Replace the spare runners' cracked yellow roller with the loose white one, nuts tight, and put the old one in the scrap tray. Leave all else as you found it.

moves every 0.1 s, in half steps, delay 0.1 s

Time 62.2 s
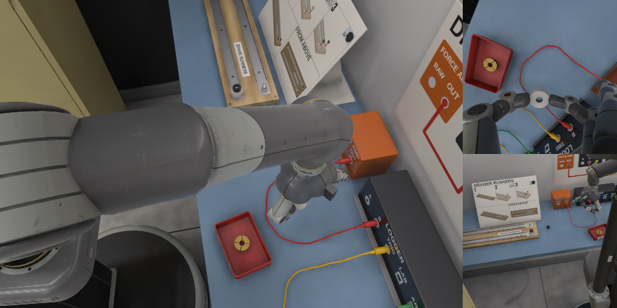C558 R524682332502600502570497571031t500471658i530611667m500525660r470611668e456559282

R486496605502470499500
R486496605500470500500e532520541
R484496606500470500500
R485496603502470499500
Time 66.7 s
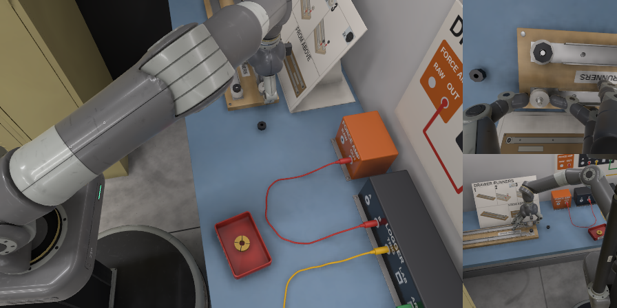C558 R511700426500600503483497598036t500469657i530611667m500528660r470611668e478592339

Rt500498501i500510492m500503500r500511492
Ri500509493r500509493
Ri500506495r500506495
R500492500r500503497e503502497
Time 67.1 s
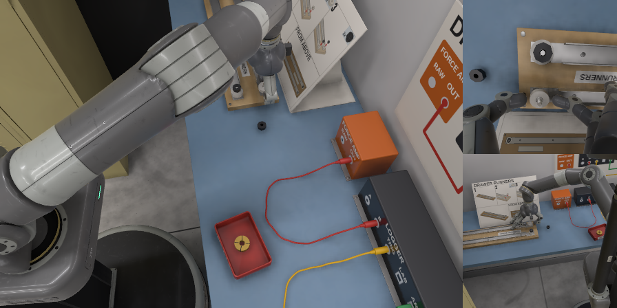C558 R511700426500600503483497598043t500465658i530621660m500532660r470621660e478592339

R500476500498500501500i500502498
R500458500r500503497
R499442498497500499500r500503497
R499440498
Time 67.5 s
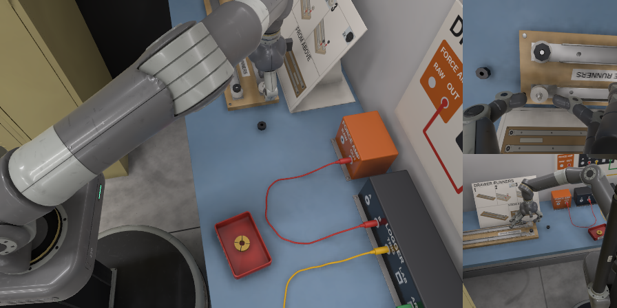C558 R511695426499600502483498598044t500465658i530624657m500533660r470621660e478590339

R500448500496500500500
R500466500
R499486503r500503497
R500496500
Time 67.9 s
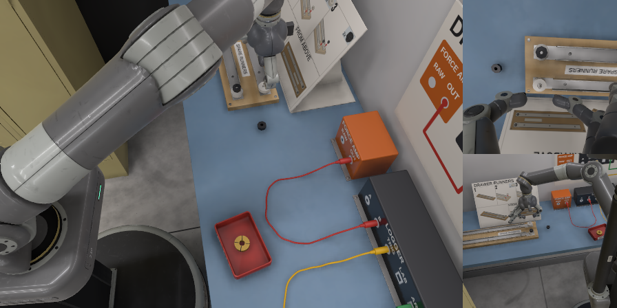C558 R511684426500600500482500598044t500465658i530625657m500533660r470620661e474585339

hold
Rr500503497
Rt500498502i500499501m500502502r500502498
Rt500487512i500491508m500514512r500495503
Rt500465520i500479515m500536519r500490507
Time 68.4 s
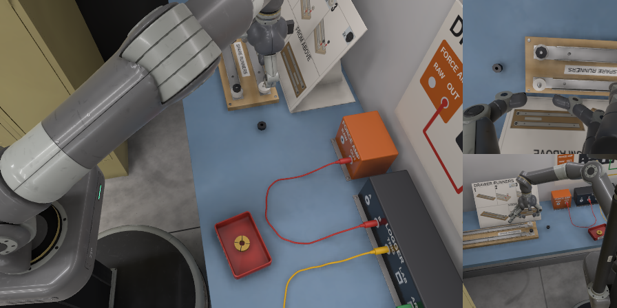C558 R511684426500600500482500598044t500465658i530624657m500533660r470618663e474585339

Rt500452517i500471519m500544516r500482511
Rt500456507i500474515m500537507r500480510
Ri500484508r500487505
Rt500487497m500513498
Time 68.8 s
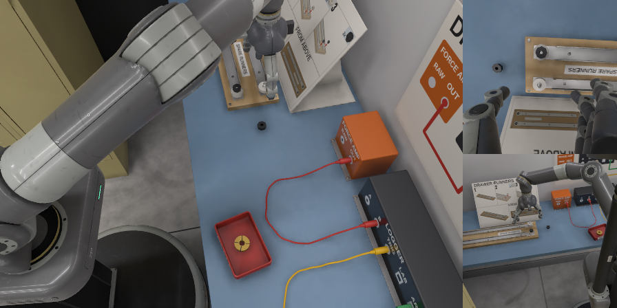C558 R511684426500600500483500598134t500421679i530598675m500578680r470595678e474585339

hold
hold
R498500486500478500500t500507499i500491500m500491500r500493499
R498500468500452500500t500511500i500488500m500488500r500489500
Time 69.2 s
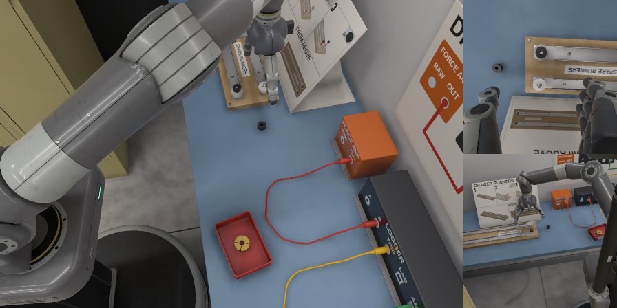C558 R511684426500600500483500598152t500408676i530591678m500590678r470590678e474585339

R498500451500430500500t500511500i500489500m500489500r500489500e512490450
R497500443500412500500t500509499i500490499m500490499r500490499
R494502438500404500500t500507499i500489499m500489499r500489499
R494500436500402500500t500507500i500489500m500489500r500489500
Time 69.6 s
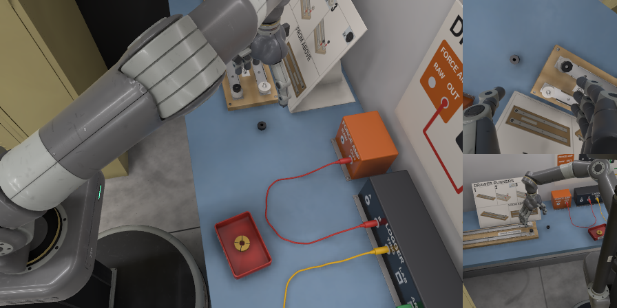C558 R511684416500600500436500577132t500420677i530577678m500576678r470577679e476582329

R494500438501402502500t500507500i500488500m500488500r500488500e508492439
R494502442499404503500t500507500i500487500m500487500r500487500e507496443
R497506456498412501500t500508499i500488500m500488500r500488500e507500458
R497510471500426500500t500508499i500488500m500488500r500488500e506504472
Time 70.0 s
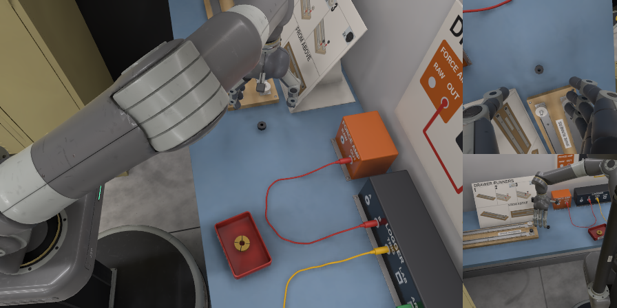C558 R509684402500600500401500511110t500428676i530562678m500561678r470562678e477579316

R498524475500458500500t500509499i500488500m500488500r500488500e507510480
R498538475t500510500i500488500m500488500r500488500
R498542484t500511500i500488500m500488500r500488500
R500538494t500512500i500488500m500488500r500488500
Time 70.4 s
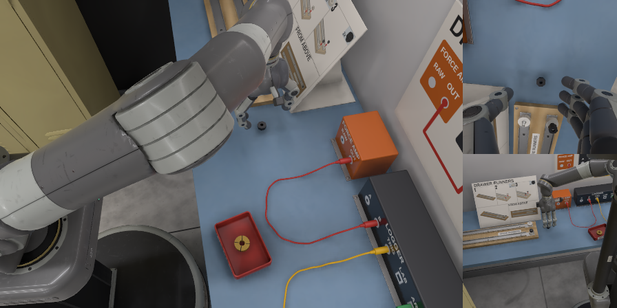C558 R509690396500600500403500476086t500437676i530548678m500547678r470548678e479581310

R500522500t500511500i500488500m500489500r500488500
R500508500t500512500i500495500m500495500r500495500
Rt500512500i500495500m500496500r500495500
Rt500512500
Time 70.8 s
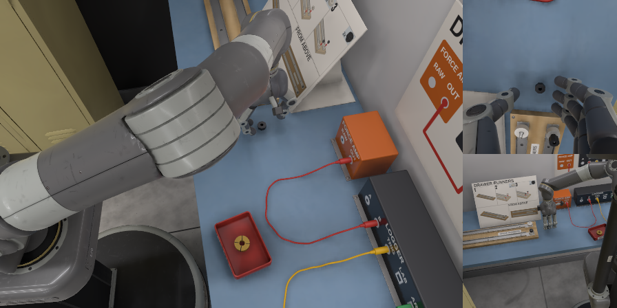C558 R509695395500600500403500476061t500450676i530535678m500535678r470535678e480583311

Rt500512500i500498500r500498500
Rt500508499i500494499m500494499r500494499
Rt500502500i500499500m500499500r500499500
Rt500506499i500497500m500497500r500497500
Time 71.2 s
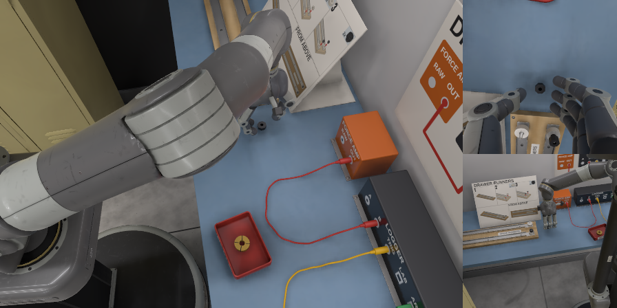C558 R509695395500600500403500477046t500463676i530532678m500532678r470532678e480583311

Rt500502500i500502500m500502500r500502500
Ri500502500m500502500r500502500
hold
hold
R498510501
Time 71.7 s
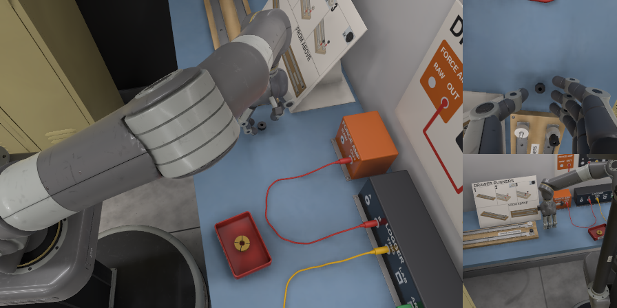C558 R509695395500600500403500477043t500466675i530532678m500532678r470532678e480583311

R497520499
R497524499
R500520500
R500518500
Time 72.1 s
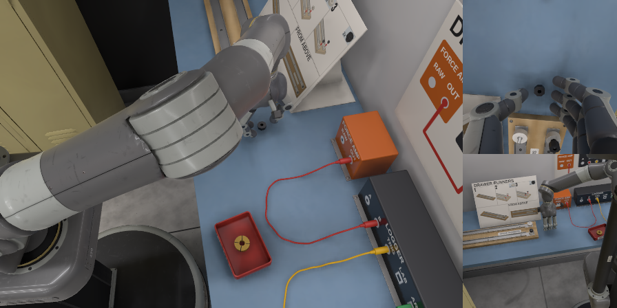C558 R508698395500600500403500477043t500466675i530532678m500532678r470532678e481585311

R500516500
R500510500
hold
hold
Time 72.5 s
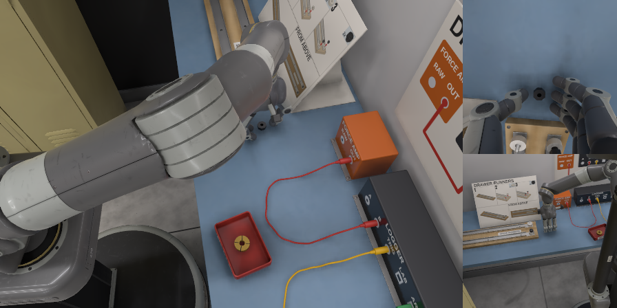C558 R508702395500600500403500477043t500466675i530532678m500532678r470532678e482586312

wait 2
Rt500507500i500492500m500492500r500492500
Rt500511500i500489500m500489500r500488500
Rt500511500i500489500m500489500
Rt500503500i500498500m500498500r500499500
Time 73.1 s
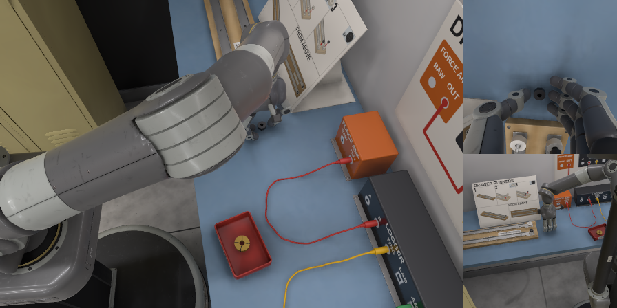C558 R508702395500600500403500477029t500472675i530525678m500525678r470524678e482586312

Rt500515495i500492498m500492498r500493498
Rt500527488i500486495m500486495r500486495
Rt500534483i500481493m500480493r500480493
Rt500526487i500487495m500478492r500487495
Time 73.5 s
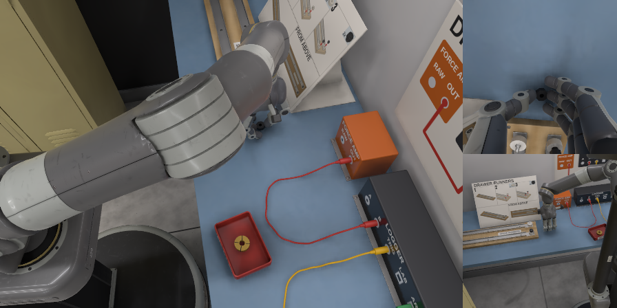C558 R508702395500600500403500477018t500483673i530514675m500525678r470514675e482586312

R499502498t500518492i500494498m500477492r500494498
Rt500509497i500501502m500476493r500501502
R499496498t500504500i500505503m500479494r500505503
R499484498t500499501i500507503m500482495r500507503
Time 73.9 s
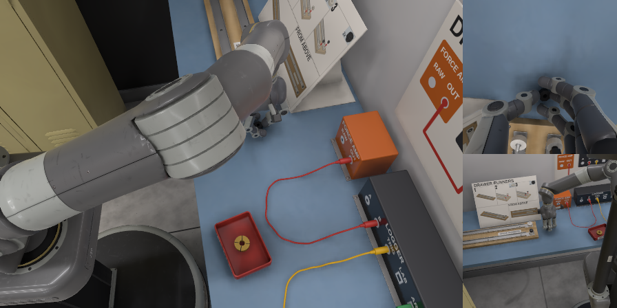C558 R508701395500600500403500477017t500487672i530506673m500528679r470506673e482586312

R500474500t500498501i500508503m500485496r500508503
R500470500t500498501i500507503m500488497r500507503
R500470500t500498501i500506502m500491497r500506502e496490495
R500472500t500499500
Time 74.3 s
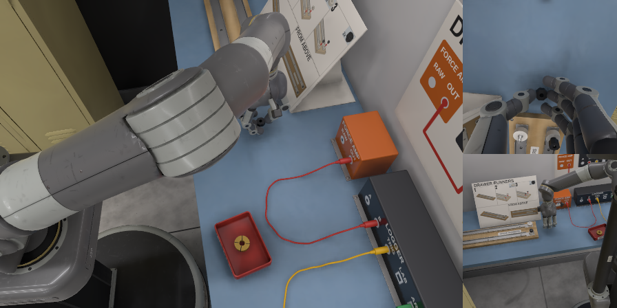C558 R508696395500600500403500477020t500480675i530514676m500523679r470514677e480583311

R500472500i500503501m500494498r500503501
R500470500i500502501m500495499
R501470502t500504499i500501500m500494499
R501472504t500507498i500499499m500493498r500498499
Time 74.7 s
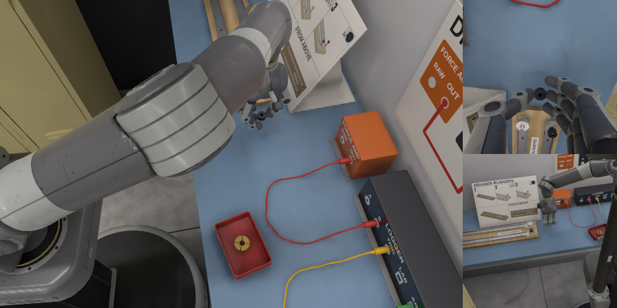C558 R508689395500600500403500477021t500478676i530518678m500522678r470517678e479581310

R501474508
R502476514
R502478521498494501500t500505499i500499500
R501480530498486501500t500504499r500500501
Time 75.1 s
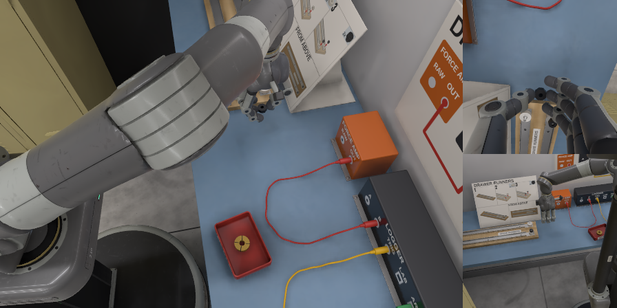C558 R509684397500600500403500476020t500479675i530517677m500522678r470516677e477578311

R505484550500480500500t500503499i500500501m500493498
R509488576500472500500t500502499m500494498r500501500e509528559
R509490591500470500500t500501499i500501500r500501500e508538574
R508494594500470500500t500501500i500502500m500495499r500502500
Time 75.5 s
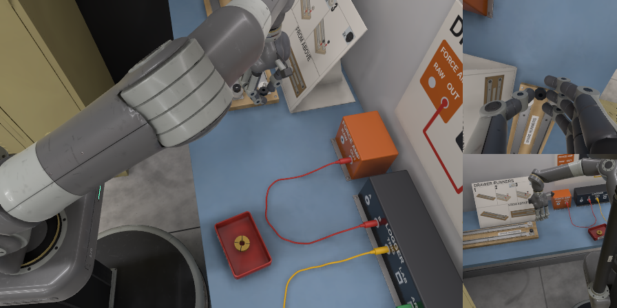C558 R510680411499600500409499459020t500478676i530517677m500522678r470516677e478581320

R506498573501476497500m500496499
R505508543501486497500t500504499i500501500m500495498
R504510520502494499500t500505498i500499500r500499500
R503506507502498499500
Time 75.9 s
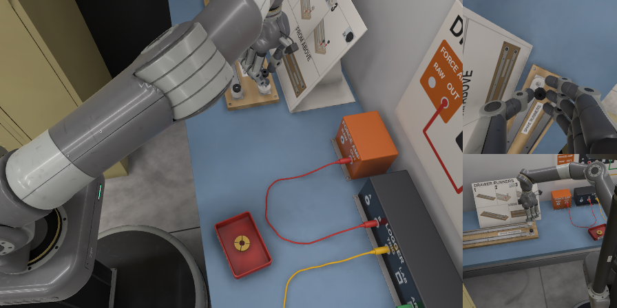C558 R511681425499600499416499446020t500477676i530518677m500521678r470518677e478588335

Rm500494499
R499498498t500505499i500499500
Rm500493498
Rt500504499
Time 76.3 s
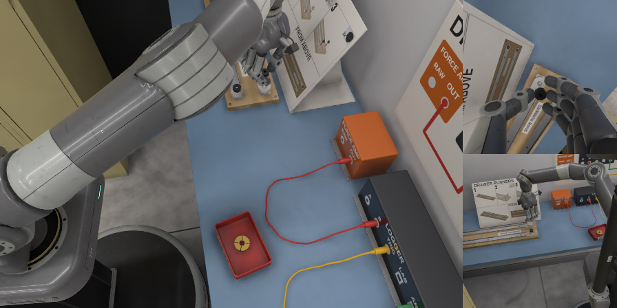C558 R512681425500600500416500445020t500479675i530517677m500522679r470516677e478589335

Rt500503499m500494498
Rt500502499i500501500r500501500
Rt500501500m500495499
R500508500t500501500m500496499
R503524501i500501501
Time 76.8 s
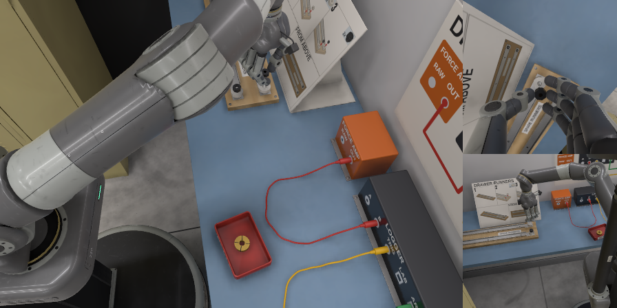C558 R512681425500600500416500445020t500478676i530517677m500522679r470517677e478589335

R503534503r500501501
R501530502
R500522500t500501499
R499516498
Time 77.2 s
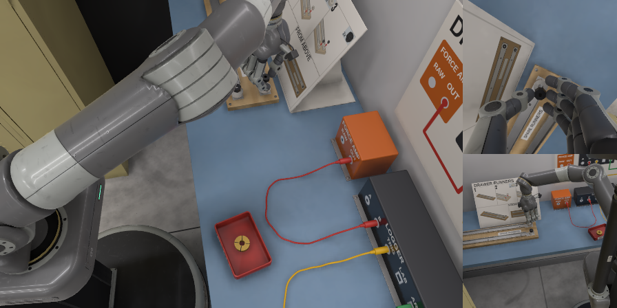C558 R512688426500600500416500445021t500477676i530518678m500522679r470518678e479592336

R500514500
R500514500m500497499
R500510500t500502500m500496499
Rt500503500
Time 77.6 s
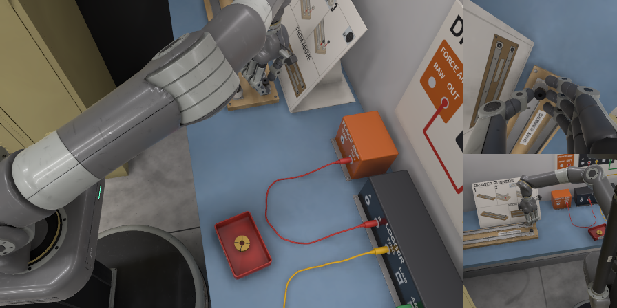C558 R512691426500600500416500445021t500477676i530518678m500522679r470518678e480593337

Rt500503499r500499499
hold
hold
Rt500501500r500501500
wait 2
R502500499500522500500t500507498i500497499m500493498r500498500
R502500499500548500500t500514494i500494497m500489496r500494498
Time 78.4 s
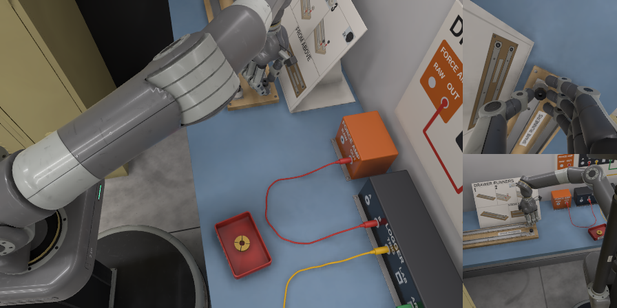C558 R512691426500600500416500445021t500477676i530518678m500522679r470518677e480594337

R500502500500572500500t500521491i500490496m500485495r500490497e483476516
R499502498500592500500t500518492i500493497r500492497e463454532
R497500499500602500500t500516494i500496499e449444544
R496500500500606500500t500514495i500499500r500499500e443448551
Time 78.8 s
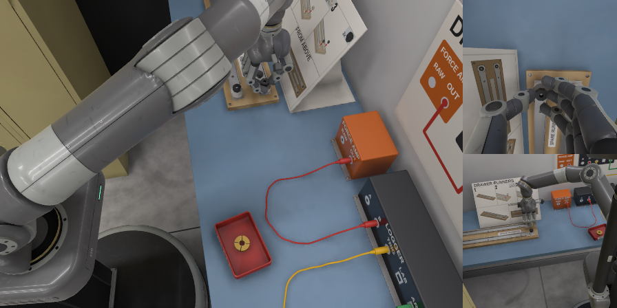C558 R512692425500600500400500495018t500481675i530510675m500523679r470510675e476588340

R496500500500604500500t500513495i500501500e443458551
R498498501499602498500t500511496i500502501m500486496r500502501
R498498501499602498500t500510496m500488496r500502501
R498500501500602500500t500508497i500503501m500489497r500503501
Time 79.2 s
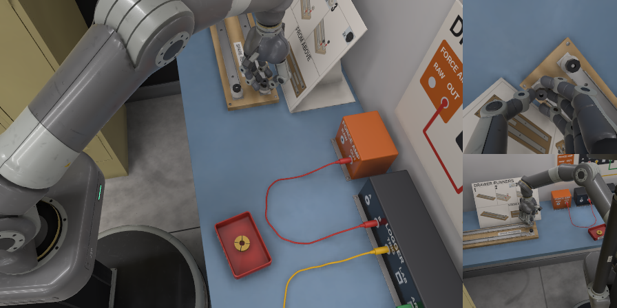C558 R512692425500600500427500569018t500481675i530510675m500523679r470509675e465580350

R499500503500602500500i500502501
R499500503500602500500t500507498i500502501m500487497
R499500503500602500500t500508497m500488496
R501500502500600500500t500509497
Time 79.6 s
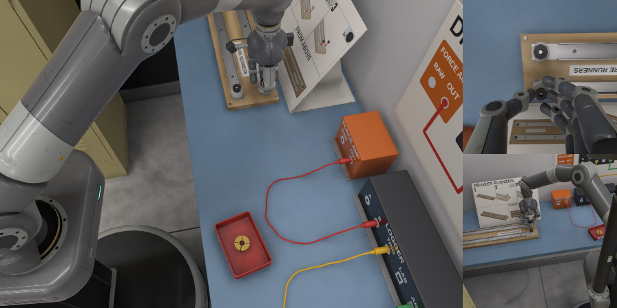C558 R512692425500600500498500600019t500480675i530512676m500522679r470512676e461578354

R501500502500602500500r500501500
R501500502500604500500
R501500502499606498500
R501500502499608498500
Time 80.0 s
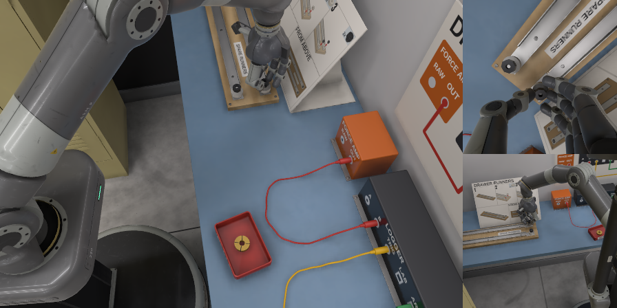C558 R511692425500600500570500571019t500479676i530513676m500522679r470512676e456576358

R501500502500608500500
R503500501500606500500
R503502501500606500500
R502500499500606500500
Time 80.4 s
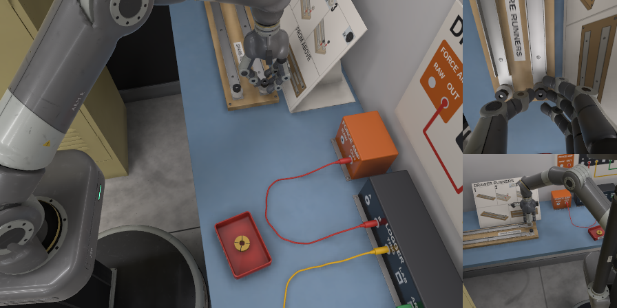C558 R511692425500600500600500496019t500479676i530513676m500522678r470513676e451576363

R502500499500606500500
R502502499500608500500
R502502499500608500500
R502502499500606500500
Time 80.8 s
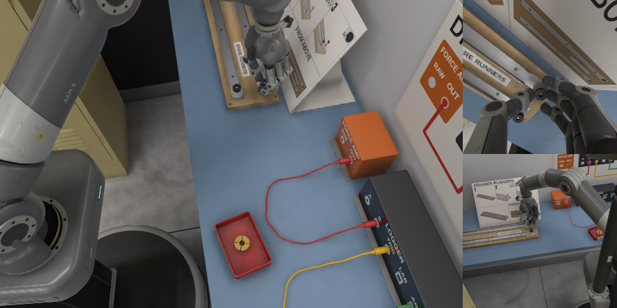C558 R511692426500600500564501424019t500479676i530513676m500522678r470513676e446577368

R502500499498606501500
R502500499497606499500
R502502499499606498500
R499502498500606500500
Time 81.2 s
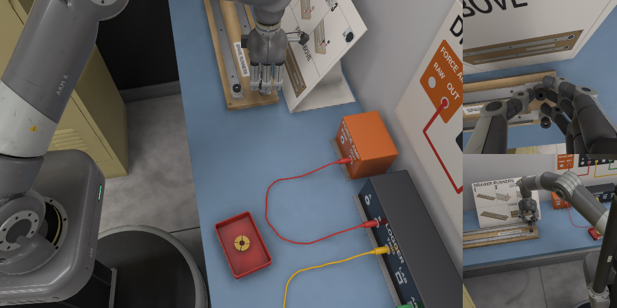C558 R512692426500600500487500401019t500480676i530513676m500522678r470513676e441579374

R499500498500582500500
R499500498500538500500
R499500498500508500500
hold
